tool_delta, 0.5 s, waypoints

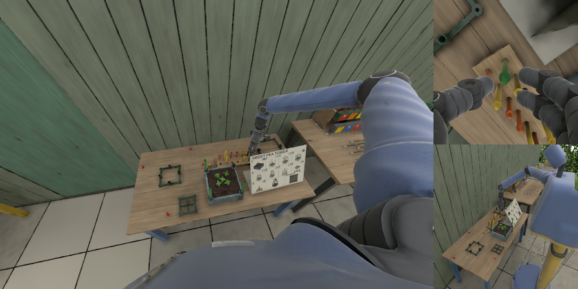R 272 833 679, 1 100 0, -47 0 -88, 28, tips 0 -26 177, 15 24 178, -15 25 178. Base. Camera 1033, 0 76 65, 100 0 0

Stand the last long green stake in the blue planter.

R499499565501500500500t500499500i500500500m500500500 B500500500
